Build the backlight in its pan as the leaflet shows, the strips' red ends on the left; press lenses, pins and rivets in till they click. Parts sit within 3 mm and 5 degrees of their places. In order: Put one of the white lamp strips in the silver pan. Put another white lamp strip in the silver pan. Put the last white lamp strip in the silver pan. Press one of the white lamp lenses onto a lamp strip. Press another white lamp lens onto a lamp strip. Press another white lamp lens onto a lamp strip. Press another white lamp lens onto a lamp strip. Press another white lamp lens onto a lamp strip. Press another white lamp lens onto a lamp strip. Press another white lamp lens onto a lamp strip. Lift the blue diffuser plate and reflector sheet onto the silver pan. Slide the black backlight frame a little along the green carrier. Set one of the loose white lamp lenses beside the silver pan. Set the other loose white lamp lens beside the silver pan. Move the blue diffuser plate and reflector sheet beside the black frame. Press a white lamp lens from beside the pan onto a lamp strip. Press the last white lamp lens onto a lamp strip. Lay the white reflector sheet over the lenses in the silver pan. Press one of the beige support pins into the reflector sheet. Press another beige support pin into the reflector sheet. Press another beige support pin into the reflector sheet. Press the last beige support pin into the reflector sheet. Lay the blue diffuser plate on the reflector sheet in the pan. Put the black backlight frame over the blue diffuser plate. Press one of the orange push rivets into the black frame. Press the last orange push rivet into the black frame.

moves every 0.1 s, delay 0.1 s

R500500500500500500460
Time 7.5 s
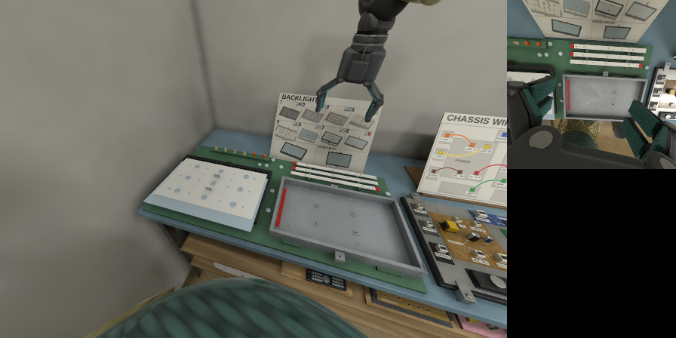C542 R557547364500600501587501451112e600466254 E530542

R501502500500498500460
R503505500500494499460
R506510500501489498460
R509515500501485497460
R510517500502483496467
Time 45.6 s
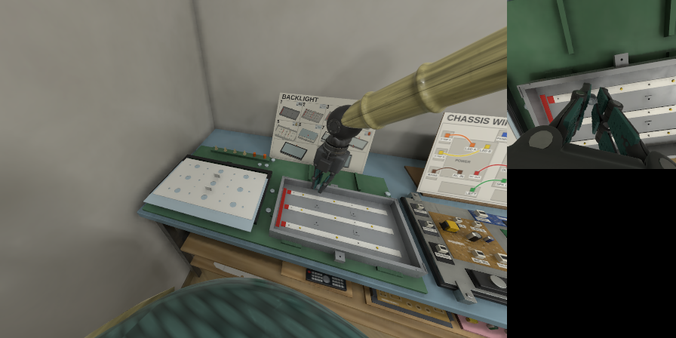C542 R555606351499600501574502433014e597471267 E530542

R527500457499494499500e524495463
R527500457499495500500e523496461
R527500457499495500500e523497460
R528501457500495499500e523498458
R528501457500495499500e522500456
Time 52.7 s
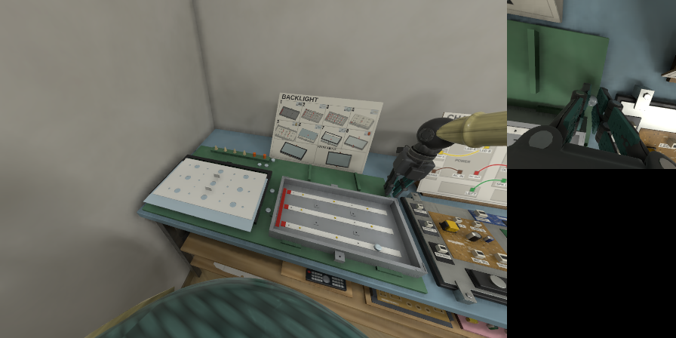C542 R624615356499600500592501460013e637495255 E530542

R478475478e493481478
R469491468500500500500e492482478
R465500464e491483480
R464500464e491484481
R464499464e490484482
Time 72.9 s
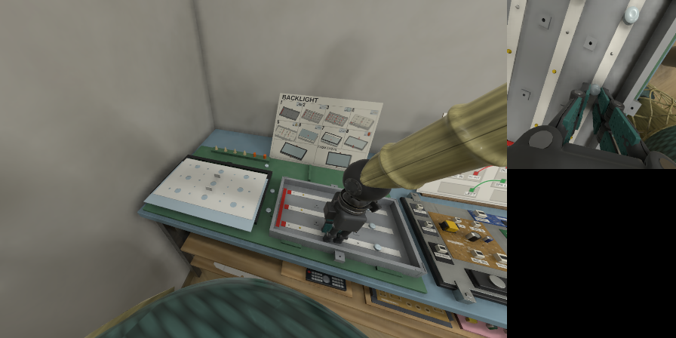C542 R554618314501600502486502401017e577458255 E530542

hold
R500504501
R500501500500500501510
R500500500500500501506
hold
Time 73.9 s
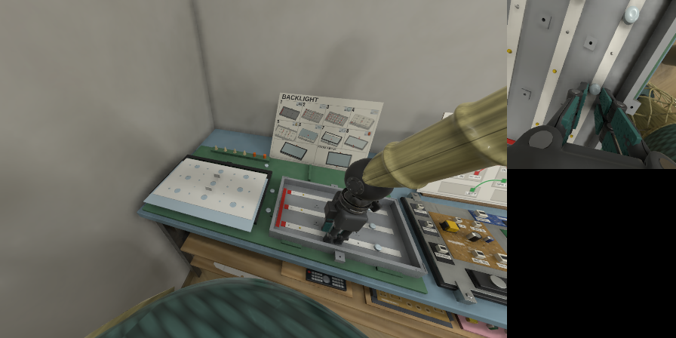C542 R554616314499600502486501401023e579458252 E530542

R490472519500492500500e513500490
R483482531499487500500e509506510
R477494540499484500500e505513529
R475501544500482500500e503516537
R475502543500482500500e502517537
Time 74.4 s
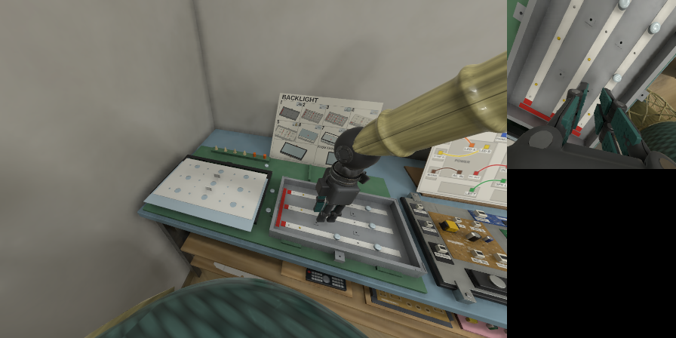C542 R547606326499600501504501400023e584460253 E530542

R475501542500482500500e502518537
R475501543500482501500e501519536
R475501543501482501500e500520535
R475501542501482500500e499522534
R475500543501482500500e498523535
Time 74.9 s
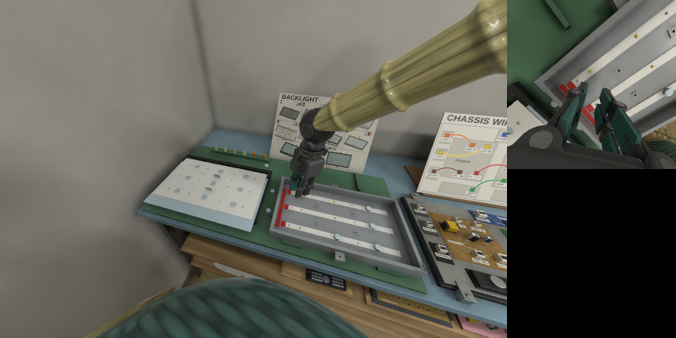C542 R533606350499600500538501407023e584470274 E530542

R475500543500482501500
R475501543500482501500
R476501542501482500500
R475500542501482500500e491526531
R475501542501482500500e491529532
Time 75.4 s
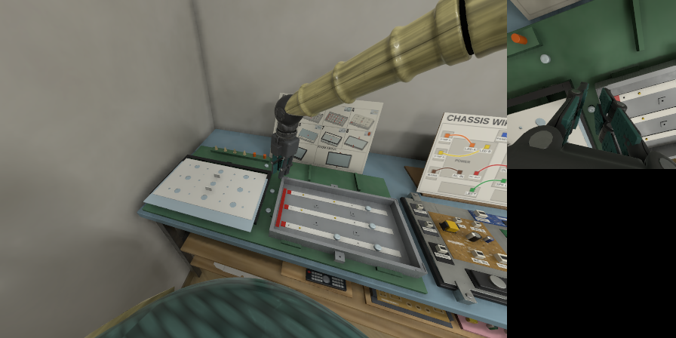C542 R519606373499600500567500426023e581483293 E530542

R476504542501483500500e488530531
R478508538501485500500
R485514524501490501500
R494518510501495501500
R499512502
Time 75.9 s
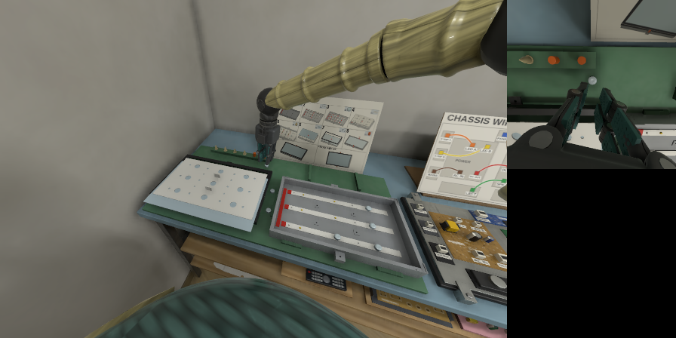C542 R508609393499600499585501448023e575499308 E530542

hold
hold
hold
R502508500500500499500
R502516500499500499500
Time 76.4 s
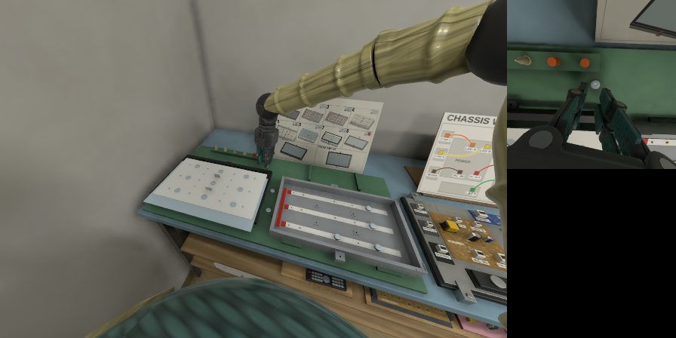C542 R507612394498600500586502449023e574500310 E530542

R500518499
R500515499e501507505
R500508499e502505503
hold
hold
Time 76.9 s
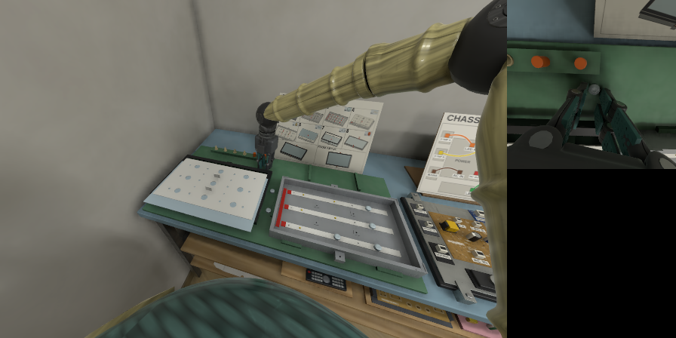C542 R508620394499600499586500449023e573503312 E530542

R500500500500500500485
hold
hold
hold
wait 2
R499490500
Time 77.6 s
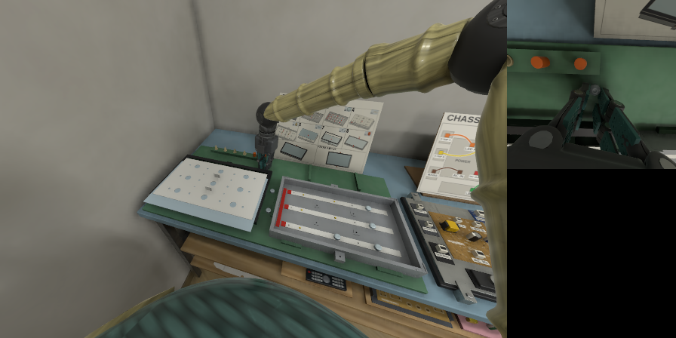C542 R508620394499600499586500449017e574504312 E530542

R500479499501501500500
R504468493e508482485
R510465485e515479480
R521476474e522478475
R529492463e528480473
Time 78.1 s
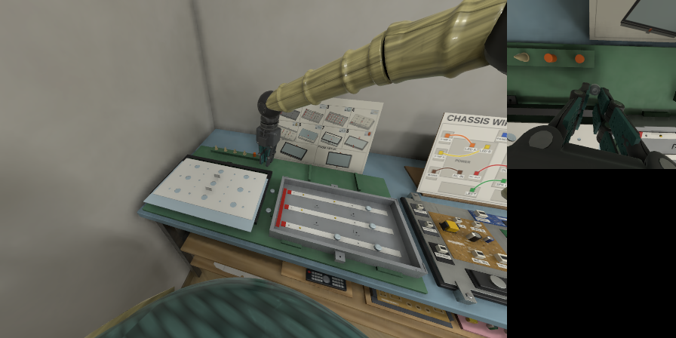C542 R510608391499600501586501448017e577496306 E530542

R532499459e530482471
R532500458e529483470
R532501458499499500500e529484469
R532500458e528485468
R532501458e527487468
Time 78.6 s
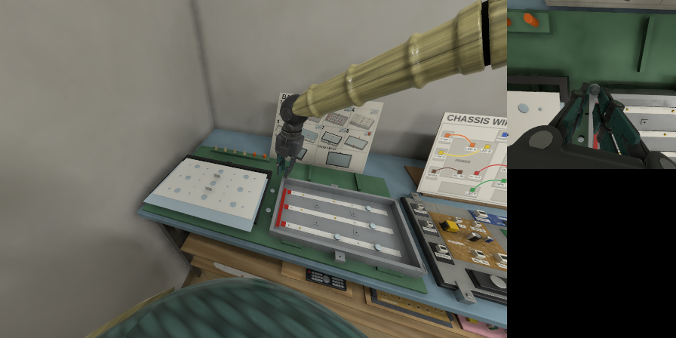C542 R527606369499600501586502449017e593486289 E530542

R532501458e527488466
R532500459500500499500e526490465
R532500459e526491464
R532500458e525492463
R531500458e525494461
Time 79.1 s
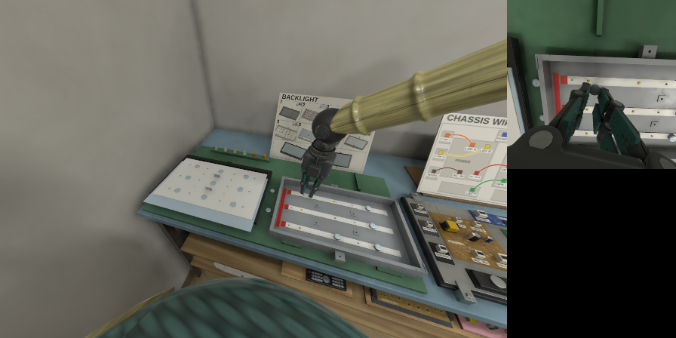C542 R545606347499600502586502449017e607479270 E530542

R532502459e525496461
R530505462e522498465
R519516475e512501485
R508524490e502504506
R502521499
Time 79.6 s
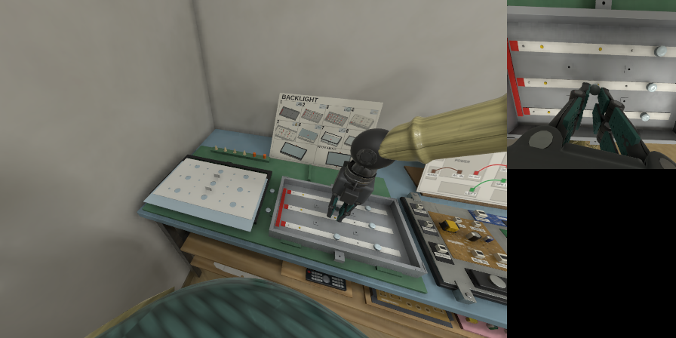C542 R560609327499600502586502449017e619477253 E530542

R500511500
R500503499
hold
hold
hold
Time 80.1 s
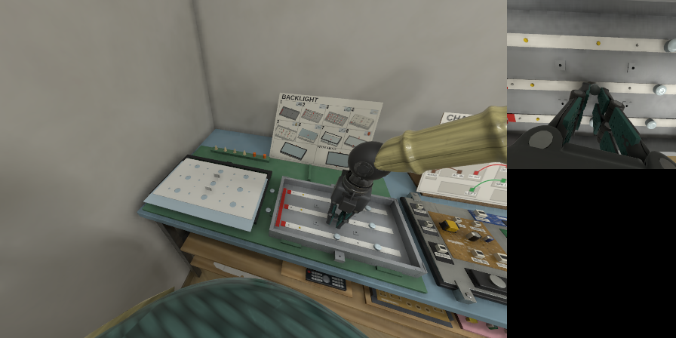C542 R561615326500600501586501449017e618478256 E530542

R501502499
R502503500
R501503500
R500503500
R500504500
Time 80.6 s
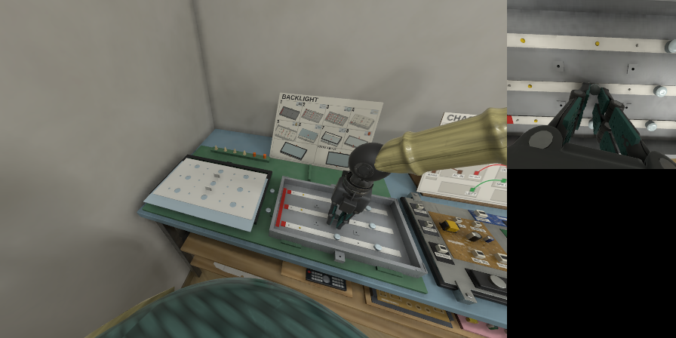C542 R561616326500600501586501449017e619479256 E530542

R500505500
R500507500
R500510500
R500510500
hold
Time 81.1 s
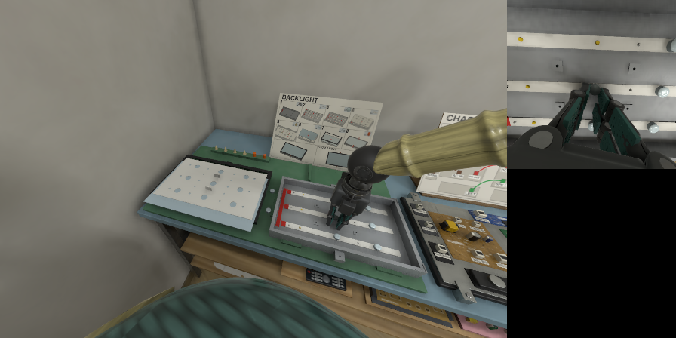C542 R561618326500600502586501449017e617478258 E530542

hold
R500505500
R499501500498500501510e508506501
R499500499499500501506e508505500
Re504502500
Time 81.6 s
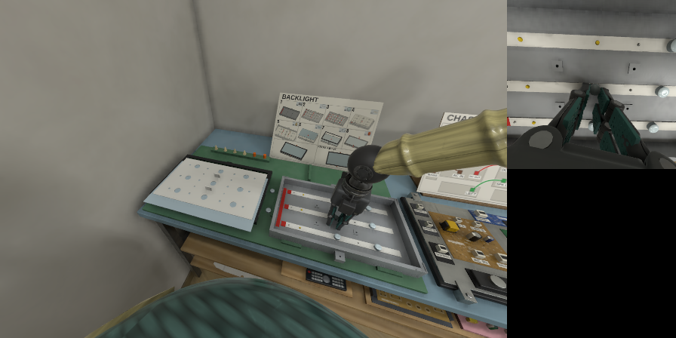C542 R561617326500600502586501449018e618479257 E530542

hold
R500498501
R500490501
R498481501
R488476504500498500500
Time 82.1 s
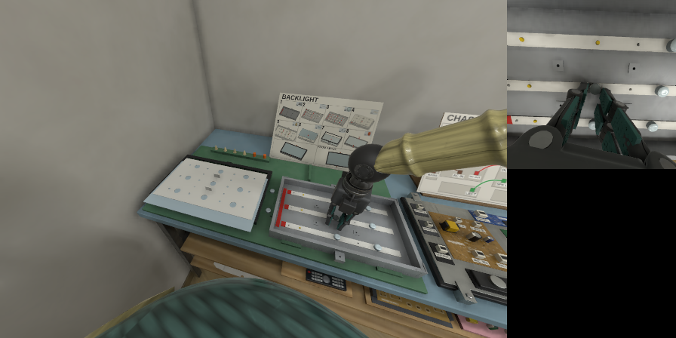C542 R561616326500600501586501449023e619479256 E530542

R477476509500496500500
R465486515500495500500e483497518
R455497518499494500477e476500533
R452503519499493500500e471502537
R452502520500493500500e470502535
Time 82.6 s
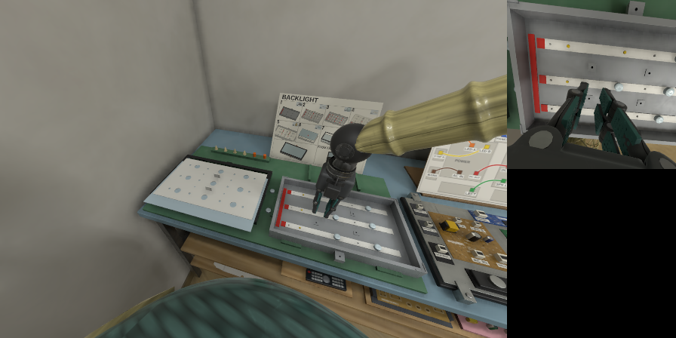C542 R546607332500600501590501456018e611476261 E530542

R452501519501493501500e470503534
R453502519501493501500e470505533
R453503519500493500500e470507532
R455502518500493500500e471508529
R465501514501495501500e478506521
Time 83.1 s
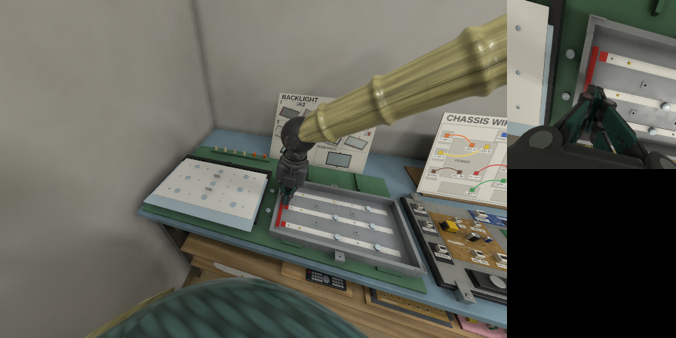C542 R520608342500600501595500468000e593478280 E530542

R476501510501497501500e485505514
R488501505e493503507
Re499501502
hold
hold
